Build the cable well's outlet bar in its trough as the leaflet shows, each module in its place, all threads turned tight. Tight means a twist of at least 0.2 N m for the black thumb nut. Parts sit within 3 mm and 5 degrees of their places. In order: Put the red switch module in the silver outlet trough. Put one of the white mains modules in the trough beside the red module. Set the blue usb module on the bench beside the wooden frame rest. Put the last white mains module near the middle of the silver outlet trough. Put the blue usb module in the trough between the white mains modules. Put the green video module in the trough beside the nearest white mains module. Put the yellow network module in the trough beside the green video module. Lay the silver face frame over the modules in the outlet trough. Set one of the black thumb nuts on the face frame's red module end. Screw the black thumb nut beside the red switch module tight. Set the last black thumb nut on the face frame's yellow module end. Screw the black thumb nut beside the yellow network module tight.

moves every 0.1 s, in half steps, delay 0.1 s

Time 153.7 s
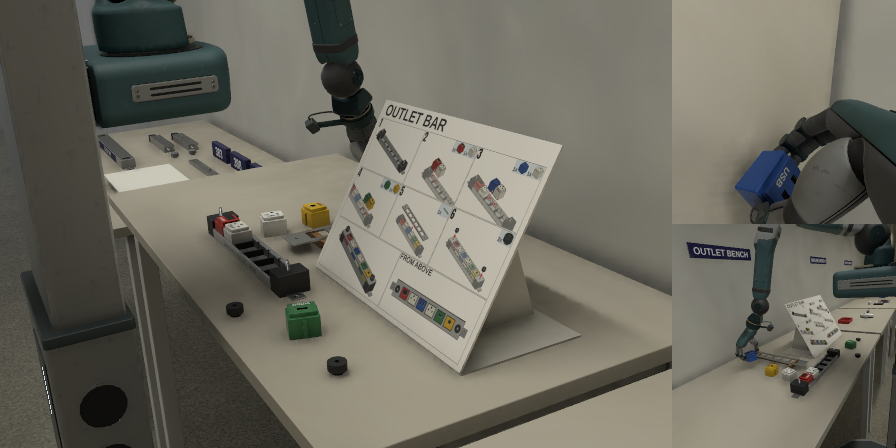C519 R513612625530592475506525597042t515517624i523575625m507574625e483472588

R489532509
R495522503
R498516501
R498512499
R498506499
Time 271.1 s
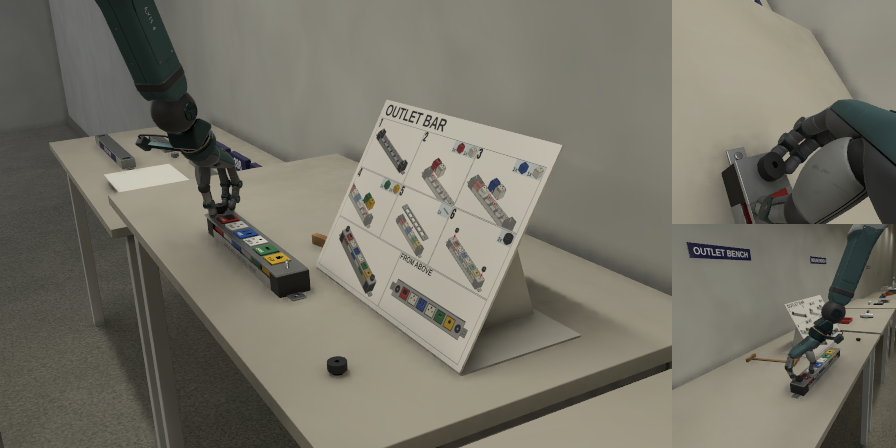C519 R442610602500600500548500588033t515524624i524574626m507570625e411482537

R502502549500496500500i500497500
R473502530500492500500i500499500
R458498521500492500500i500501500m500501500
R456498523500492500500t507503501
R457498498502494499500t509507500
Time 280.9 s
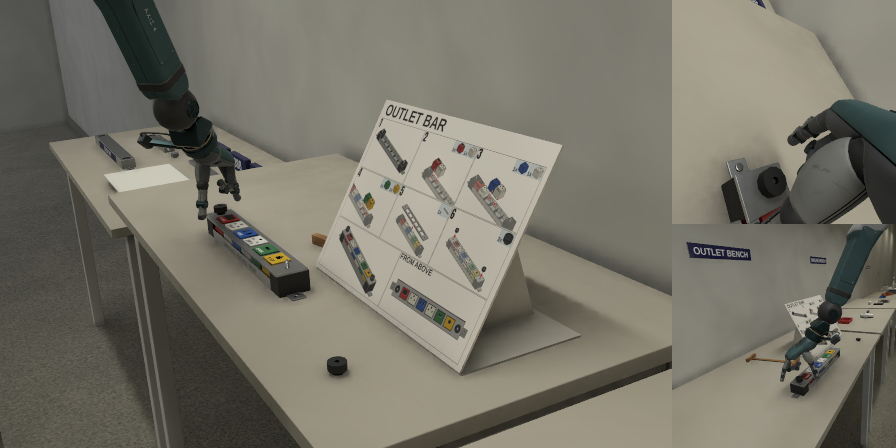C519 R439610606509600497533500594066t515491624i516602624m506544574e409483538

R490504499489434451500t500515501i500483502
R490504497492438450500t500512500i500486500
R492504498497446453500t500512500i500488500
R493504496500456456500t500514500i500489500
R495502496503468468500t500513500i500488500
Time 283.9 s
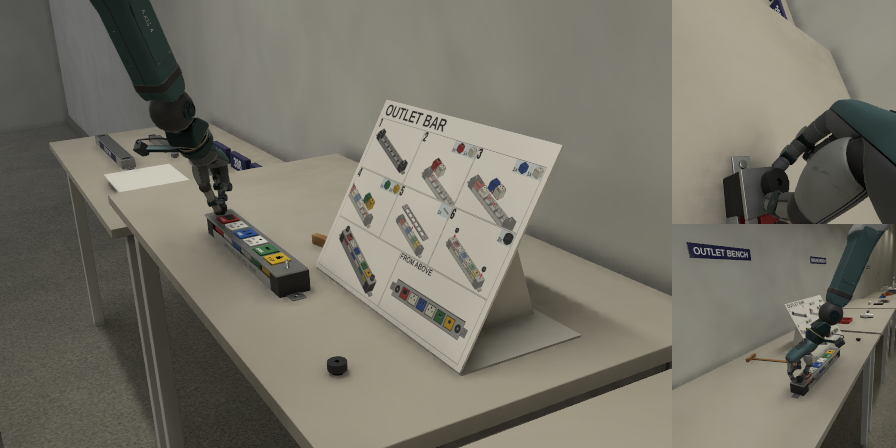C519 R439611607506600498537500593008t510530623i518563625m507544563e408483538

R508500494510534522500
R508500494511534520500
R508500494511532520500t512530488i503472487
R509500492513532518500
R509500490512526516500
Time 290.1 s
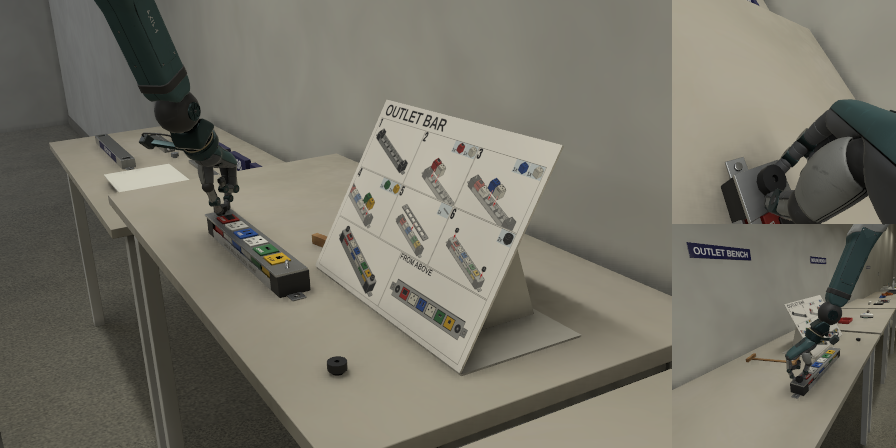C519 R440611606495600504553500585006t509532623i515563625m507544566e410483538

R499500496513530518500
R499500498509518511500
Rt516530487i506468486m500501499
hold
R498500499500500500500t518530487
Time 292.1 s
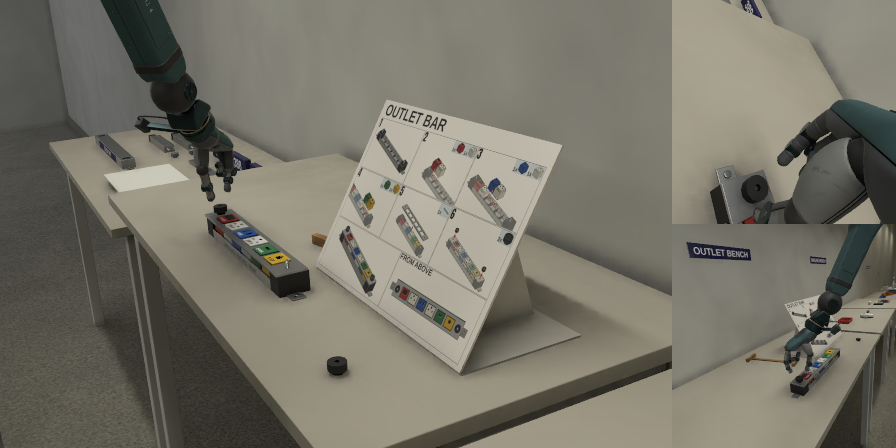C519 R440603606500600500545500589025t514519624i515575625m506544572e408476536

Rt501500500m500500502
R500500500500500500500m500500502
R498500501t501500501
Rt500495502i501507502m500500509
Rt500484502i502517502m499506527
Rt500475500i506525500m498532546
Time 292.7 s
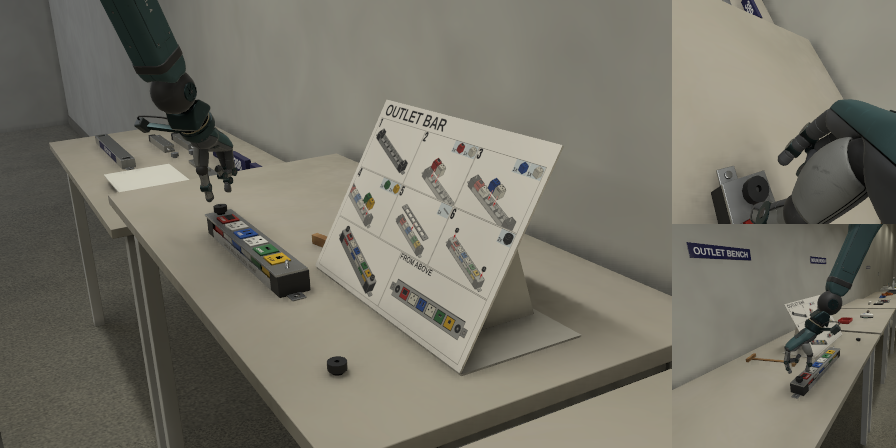C519 R439603606500600500545500589035t514513626i516583627m506543585e408476536

Rt501475497i508522497m498554541
Ri506514497m501550523
Rm502535505
Rt500497499m502517499
hold
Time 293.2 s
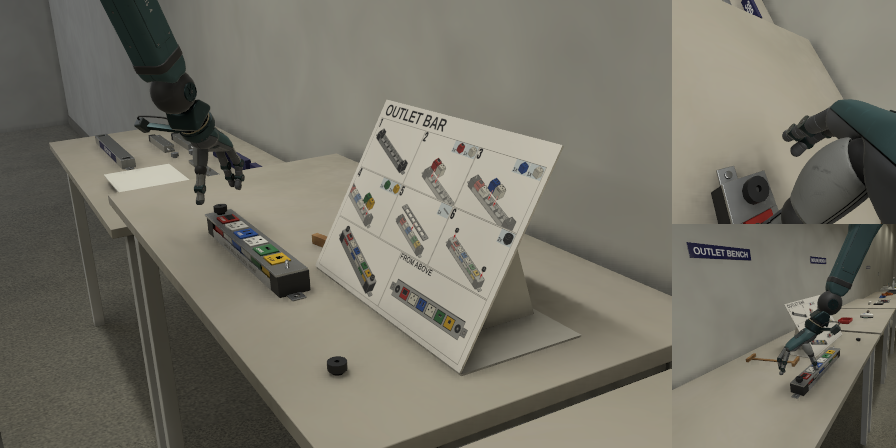C519 R439603606500600500545500589096t515488623i523606624m506603625e408476536

Rm500503500
hold
hold
R508498479500504500500t500515501i501491501m500490500
R517496457500506500500t500517501i501488501m500488500
R530496427500512500500t500515501i500487500m500488500
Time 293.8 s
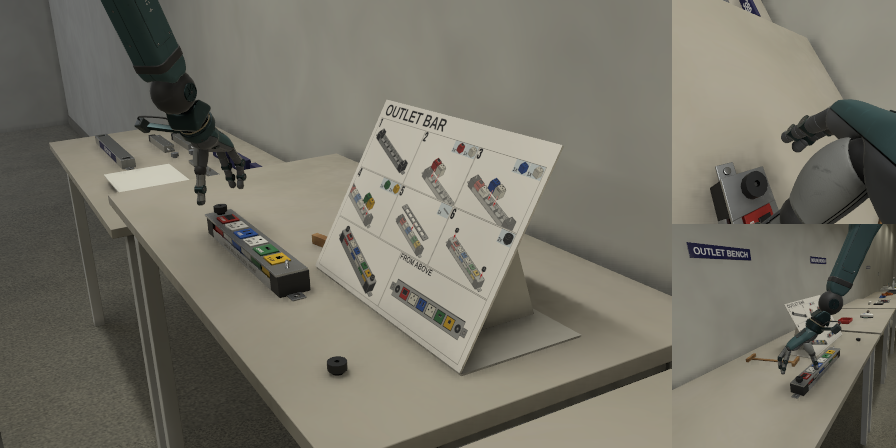C519 R441603602500600500547500588083t515499624i524597626m506598625e409474535

R538494405500516500500t500513500i500489500m500488500
R545494388500518500500t500514500i500488500m500488500
R547492380500520500500t500512500i500488500m500488500
R551494375498522499500t500505500i500489500m500488500
R551494375498524501500t500502500i500495500m500495500
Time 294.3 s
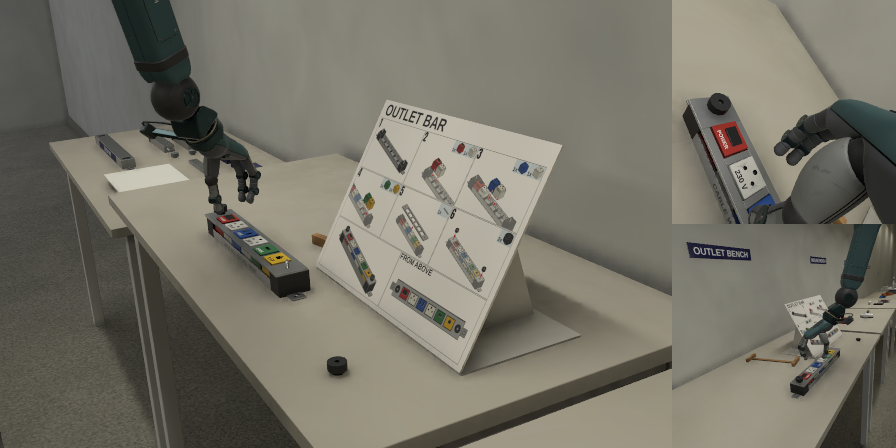C519 R452601575500600501561499579048t515516624i524579625m506581625e418466525

R551494375498526499500t500502500i500496500m500495500
R551494375500526500500t500507499i500496499m500497499
R551496375500528500500t500501500i500498500m500497500
R553498376498528499500t500508499i500495500m500495499
R552500373498530499500t500498500i500501500m501500500
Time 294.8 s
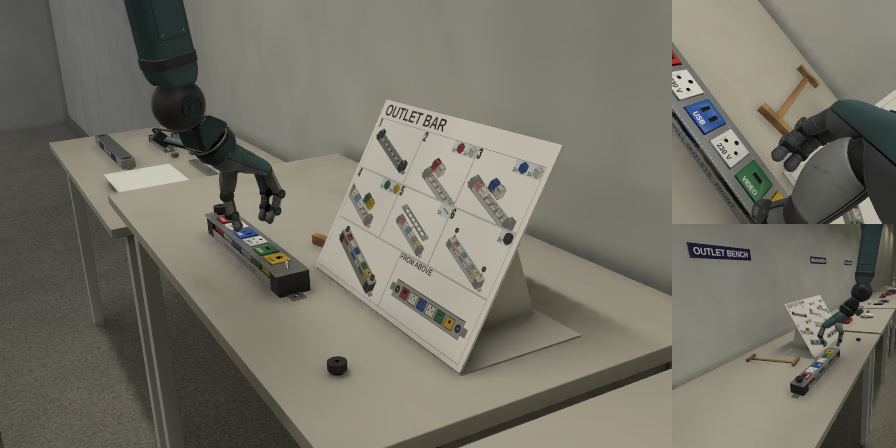C519 R464600543500600501578499562038t515521624i524574625m506574625e430461511

R550504373498530499500i500501500m500501500
R550506373500532500500
R550508373498532499500
R548512372498532499500
R548514372498532499500
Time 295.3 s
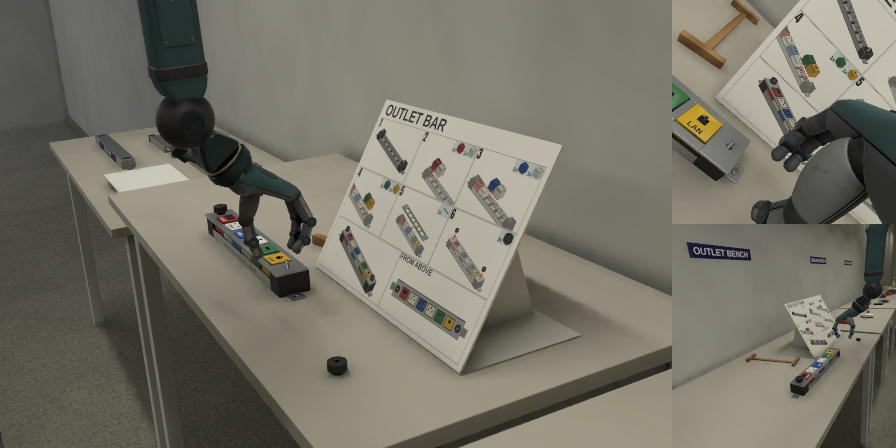C519 R476601512500600500592500538041t515519624i524575625m506575625e441461493

R548518372500532500500
R548520372500532500500
R546522372500532500500
R543524373500532500500
R541528381498528499500
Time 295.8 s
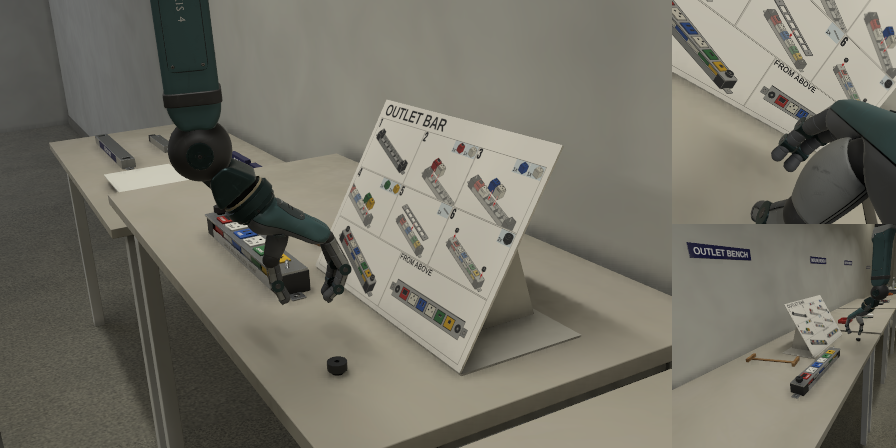C519 R488607477500600501600500507041t515519624i524575625m506575625e448466472

R535530394498524499500
R527532422498516499500
R516530453500510500500
R507520477
R501506490500502500500
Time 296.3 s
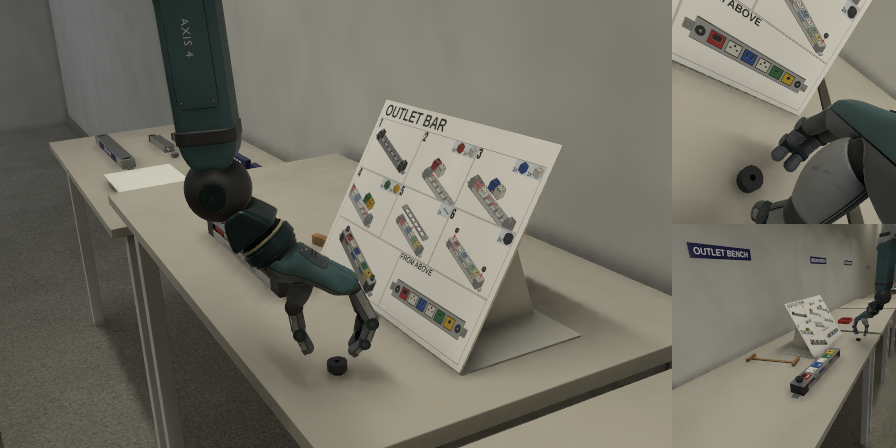C519 R493614463500600500600500496041t515519624i524575625m506575625e452474461

R499500496
hold
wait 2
R502508509500498500500
R504518516501496498500
R505524518499496498500
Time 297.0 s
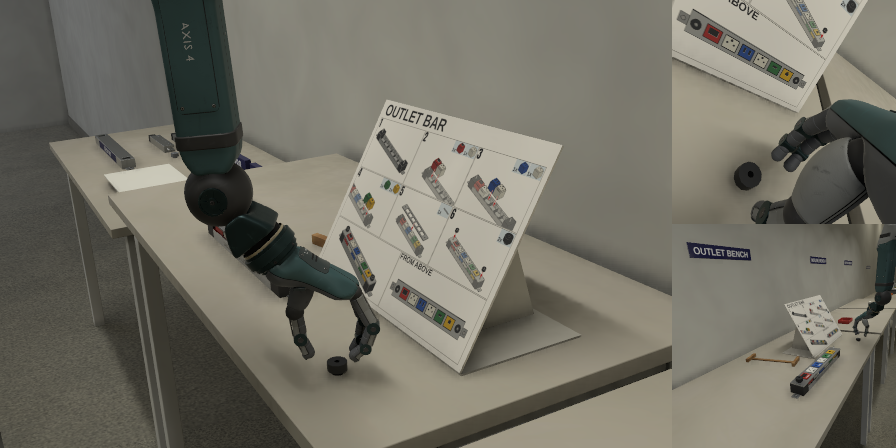C519 R493615464500600500600500497041t515519624i524575625m506575625e453476462

R504526516500496500500
R500524513500496500500
R500522508
R501512504
R501504502
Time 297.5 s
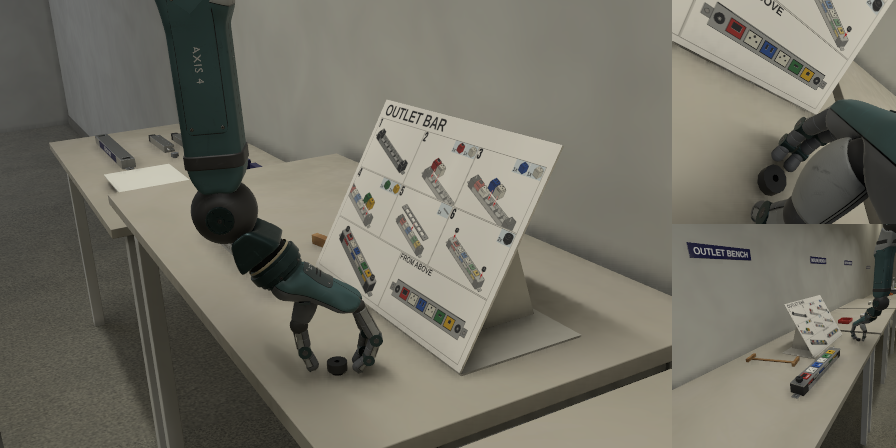C519 R494621467500600500600500500041t515519624i524575625m506575625e454481463

hold
hold
Rt500511500i500489500m500489500
Ri500488500
Rt500508500i500492500m500492500
Rt501509498i499496499m500496499
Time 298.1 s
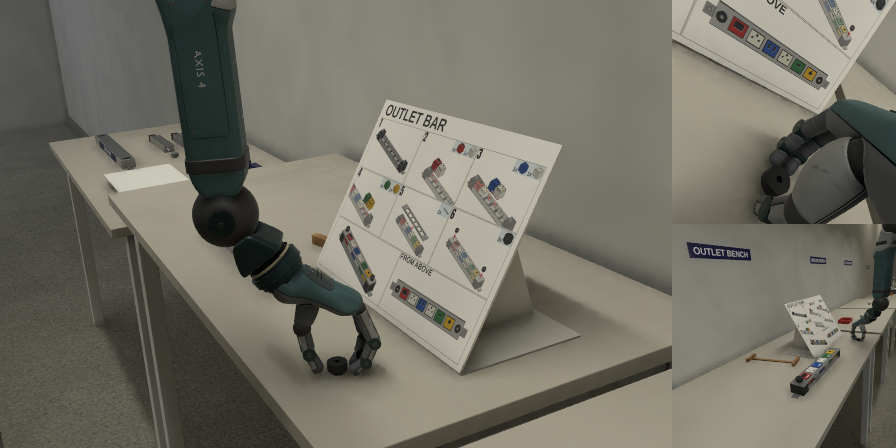C519 R494621467500600500600500500023t515528624i524565625m506566625e454481464

Rt502522493i498490497m500491496
Rt504534486i498483494m499484493
Ri498483494m499484493
Rt503529487i497482493
Rt502526489i497484494m500486494
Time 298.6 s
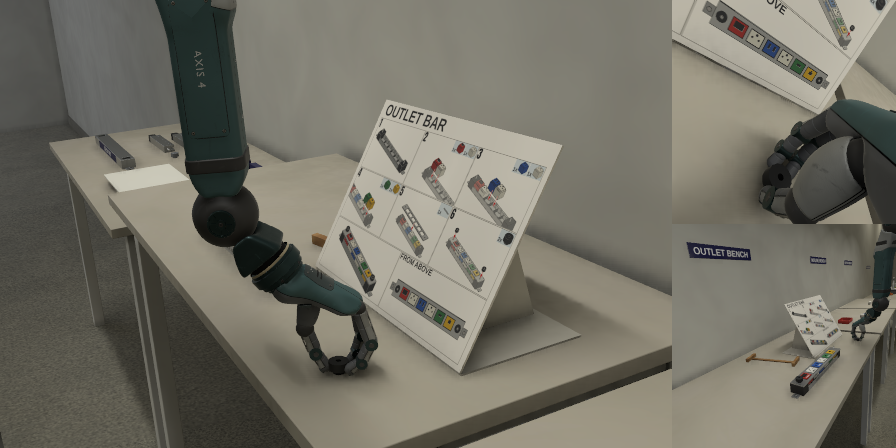C519 R494621467500600500600500500016t516533623i524564625m505564624e454481464

Rt502522491i498486495m501488495
Rt501519493i498488496m501490496
Rt501516494i498490497m501492497
Rt501515496i498491498m500493498
Rt501513496i499492498
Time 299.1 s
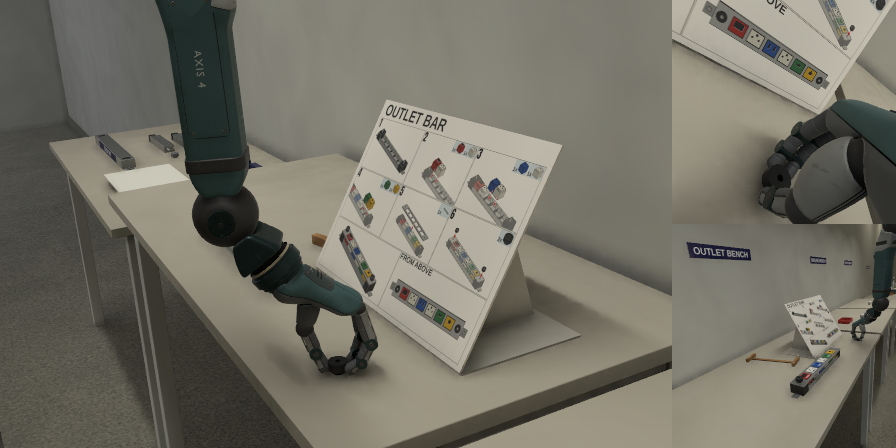C519 R494621467500600500600500500017t516532623i524564625m506564624e454481464

hold
R500498500t500512497i499493498m500494498
R500496500t500510497i499494498
R499484502m500495498
R499464504t501511497
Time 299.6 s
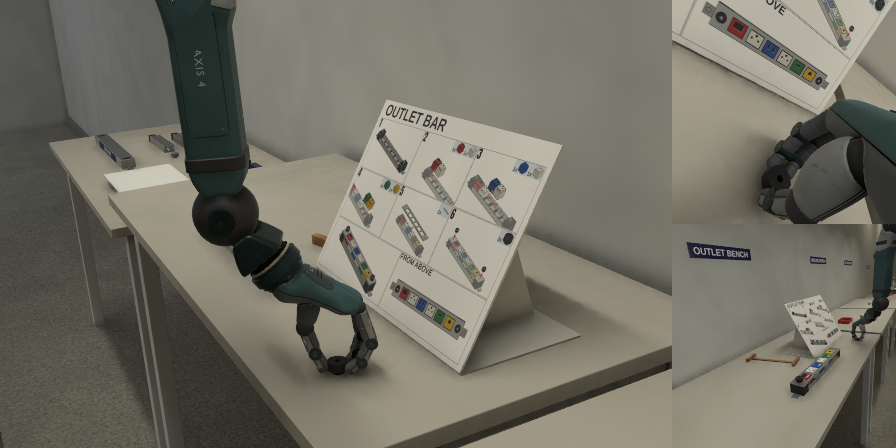C519 R494621467500600500600500500018t515531624i524563625m506564625e454480464

R493448523500494500500
R484444556500486500500t502512497m500494498
R477452587500478500500
R472468609500474500500t502513496
R470480618499472502500
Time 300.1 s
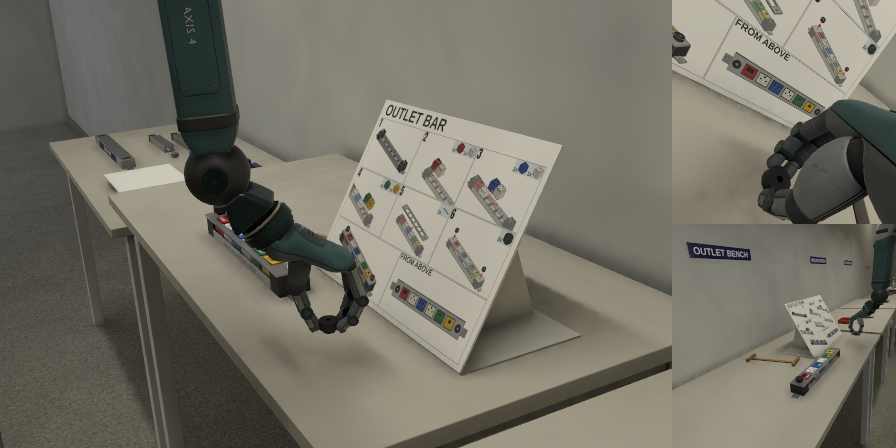C519 R491608480501600500599499511018t515531624i524563625m507564625e449468474

R467484622499470502500
R465484625502470501500
R465484625502472501500
R467488622502472501500
R470492618500472500500
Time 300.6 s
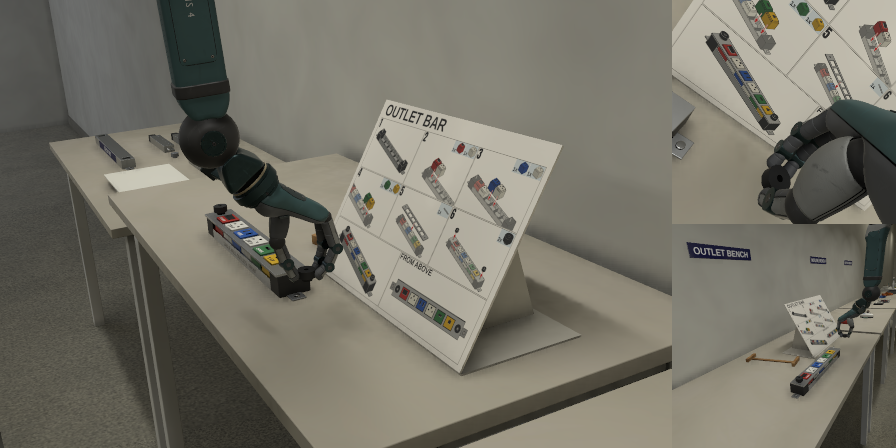C519 R482604513500600500592500538018t515531624i524564625m507564625e442465493

R473502600500476500500
R479514571502484501500
R488516540502492501500
R495510517
hold
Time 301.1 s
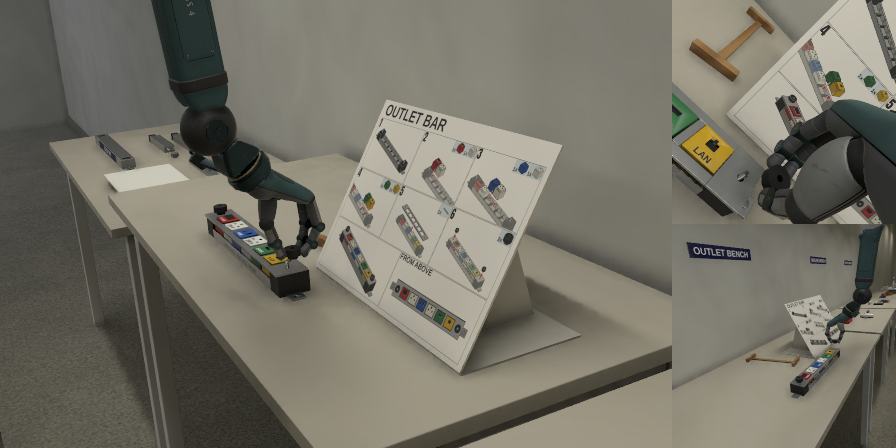C519 R478606529500600500587500550018t515531624i524564625m507564625e439467502

hold
hold
R498500501
R494500505500498500500
R493502508
R493502510500498500500
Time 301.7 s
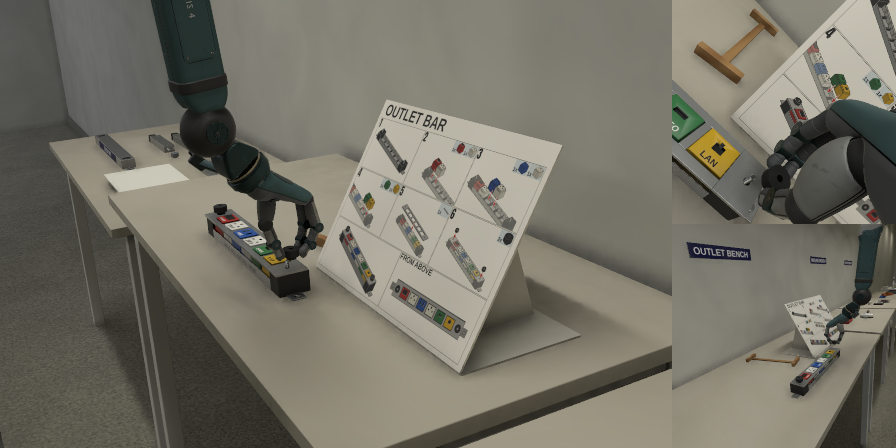C519 R477606530500600500586500550018t515531624i524564625m507564625e439467503

R493502510500498500500
R493500510500498500500
R493500510500498500500
R494500507500498500500
R497502503
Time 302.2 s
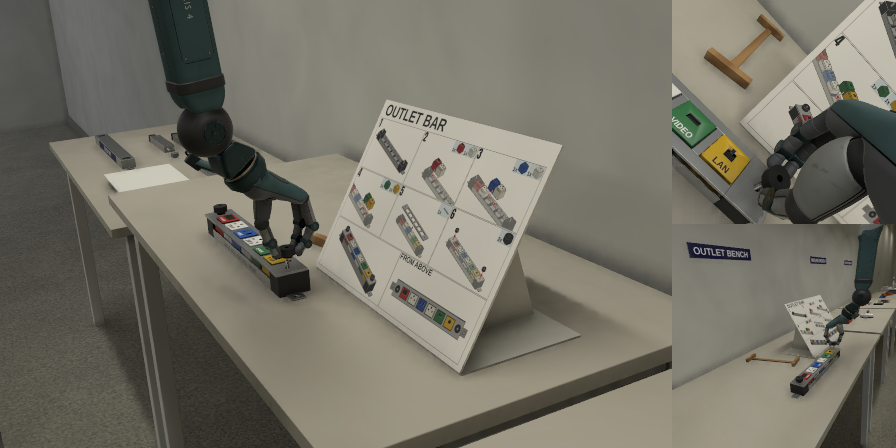C519 R475607532500600500585500552018t515531624i524564625m507564625e438468505

R498504501
R499506502
R500506500
R500506500
R500506500
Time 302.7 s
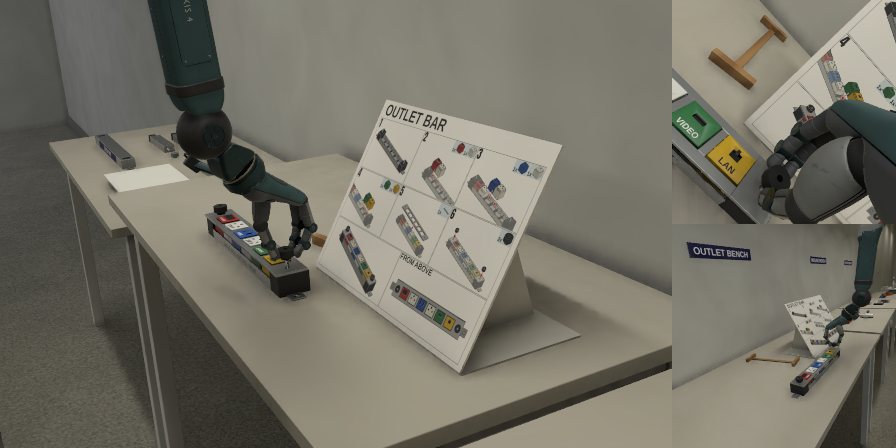C519 R475608533500600500585500552018t515531624i524564625m507564625e438469505

R500508500
R500508500t503512496m499493497
R500508500
R498508499
R498508499t502514496i498492498
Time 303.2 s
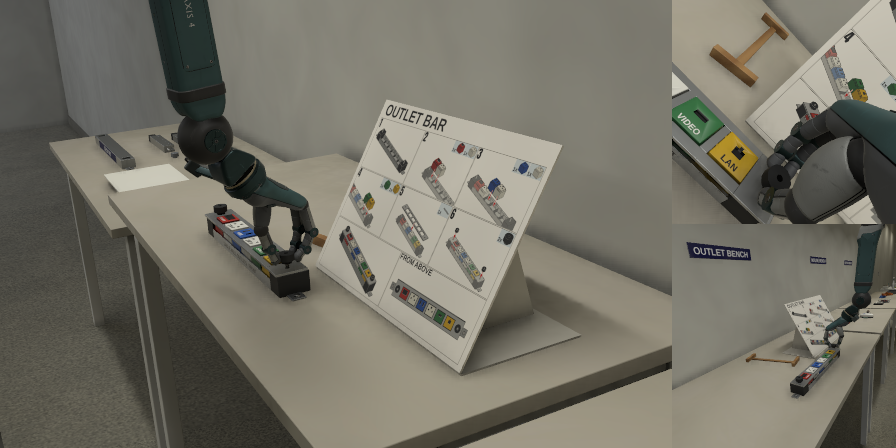C519 R475610533500600500585500552018t517531624i524564625m506564624e439471506

Rt501516495m500492497
Rt501517495i498491497
hold
Rt502516495
Rt501513496i499493498m500494498
Rt500505498i500497499m500498499
Rt500499500i500501500m500501500
Rt500497500i500503500m500503500
Rt500495500i500505500m500504500
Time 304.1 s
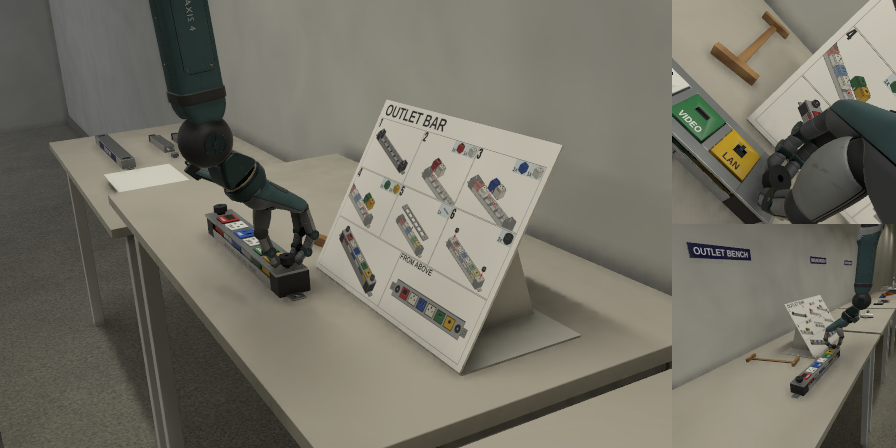C519 R475610532500600500585500552021t516530624i524566625m506566625e439471506

Rt500496500
Ri500502500m500502500
hold
Rt500498500i500501500m500501500
R498498493
R494496484500502500500
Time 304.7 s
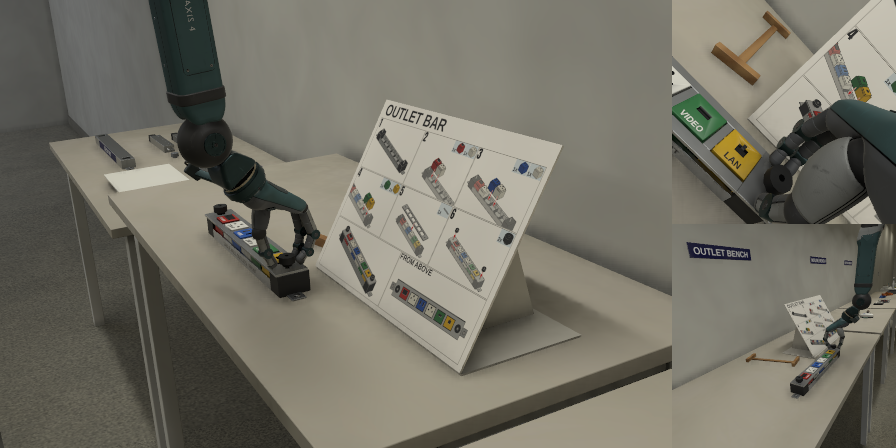C519 R475610532500600500585500552029t516525624i524570625m506569625e439471506

R499496468500506500500t499498501
R507500460500508500500m501501500
R531500486
R548500522i499494499
R529500542500494500500
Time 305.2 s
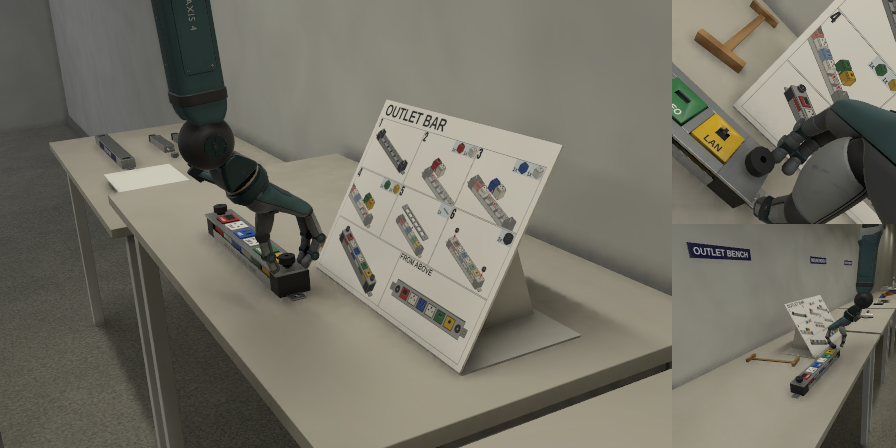C519 R480610529500600500587500549032t515523625i524570625m507570625e441471503

R493500540500490500500i500500501
R476498539500490500500i500501501
R475500543500490500500t508503500
R462500522501492498500t510508500
R446500491t508510499
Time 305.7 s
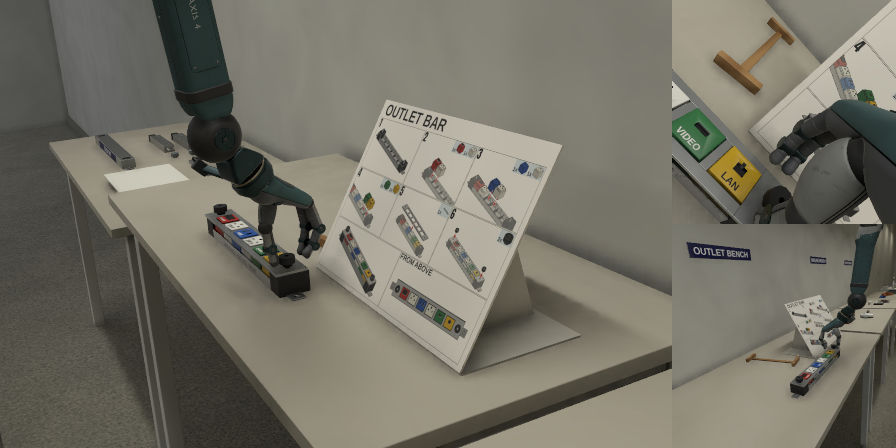C519 R475610538500600499583500556035t515521625i524571626m507571625e438471508

R466500465502504501500t502504499
R506500458500510500500t499500500
R527502452499514502500t497498500
R528502446499514502500m498493499
R539500474i499497499m499494499
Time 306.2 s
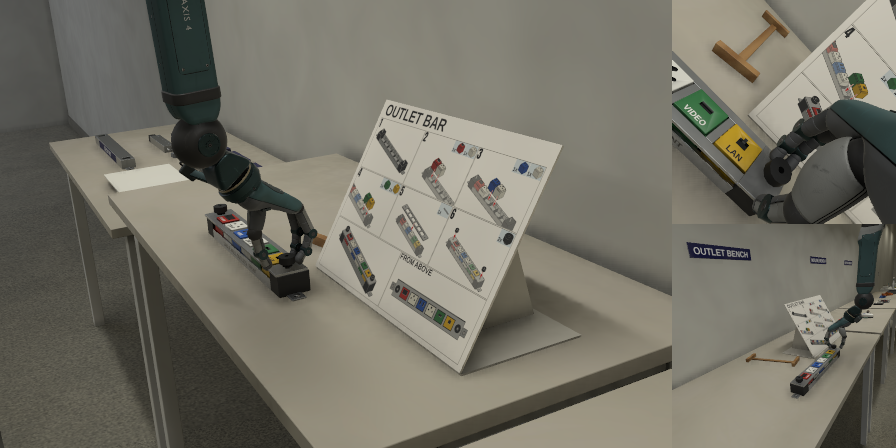C519 R475610528500600500587500550035t516524624i525575626m507571625e440470504

R550500515i499494498m500498500
R530500540500494500500i500497499m500501500
R494502542500490500500i500499500
R478500541500490500500i500501500
R475498543500490500500t507503500i500501500
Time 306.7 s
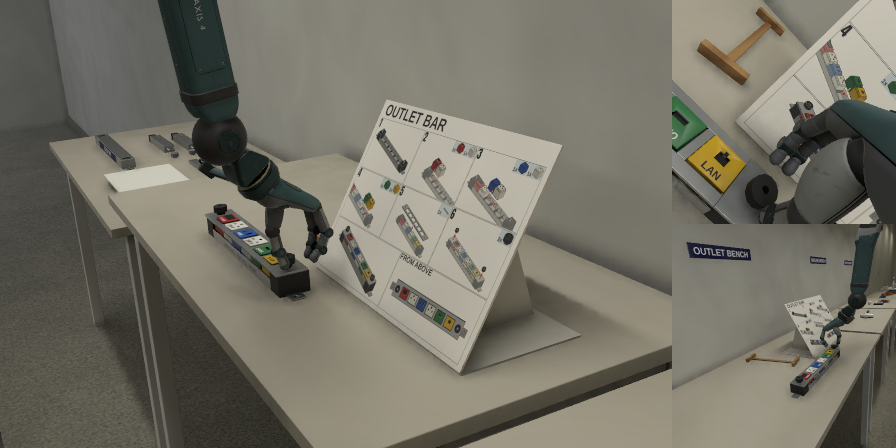C519 R478610535499600500585501553038t508517624i524570625m506570625e439472506

R462498522501492498500t510508500
R446500491t507510500
R467500463500504500500t502504500
R507500456500510500500t499500500
R527502452500514500500
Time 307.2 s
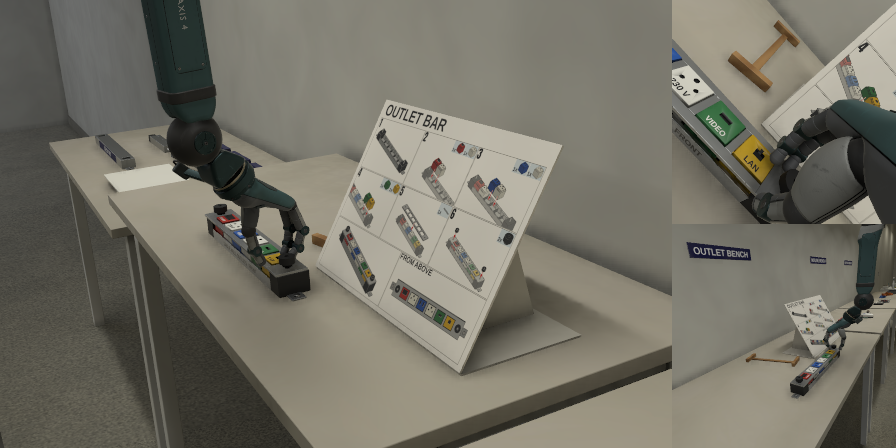C519 R473610532501600500585499553034t517524624i524571625m507576626e438470507

R528502448499514502500m499493499
R538500476t499499500i499497500m500494499
R552500515i498494500m500498500
R531500538500496500500i499497500m500501500
R495502540500490500500i500499500m500501500
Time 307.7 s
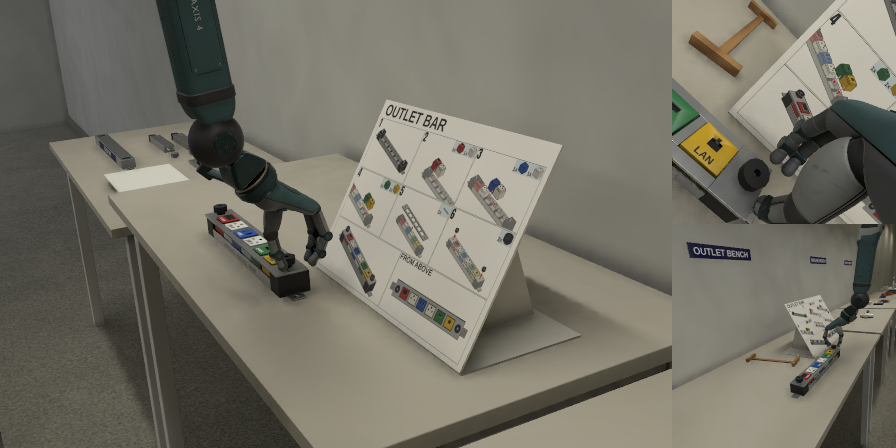C519 R481610531499600500587501550032t514522624i523570625m506569625e441472504

R476500541501488498500
R475500543501490498500t507503500
R462500522500492500500t510508500
R446500491500496500500t507510499
R469498464502504501500t502503500
